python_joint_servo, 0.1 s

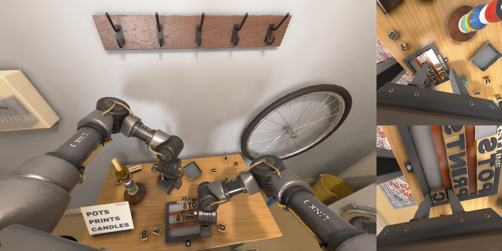R joints 64 -4 -125 95 -59 -28 82, 302 -22 31, 0 0 -100, 95 30 0, 41. L joints 85 17 -118 117 -66 -17 73, 391 140 181, 1 0 -100, 91 -41 0, 52. Torso joints 938. Base. Camera 133 17 828, 75 15 -65, 19 -98 0
right.servo_j([1.118, -0.071, -2.182, 1.656, -1.031, -0.493, 1.426])
right.gripper.move(0.041)
left.servo_j([1.492, 0.301, -2.054, 2.048, -1.147, -0.299, 1.280])
left.gripper.move(0.052)
torso.move(0.938)
base.move(0.000, 0.000, 0.000)

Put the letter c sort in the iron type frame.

right.servo_j([1.127, -0.073, -2.175, 1.671, -1.047, -0.493, 1.446])
right.gripper.move(0.044)
left.servo_j([1.552, 0.390, -2.069, 2.146, -1.159, -0.290, 1.000])
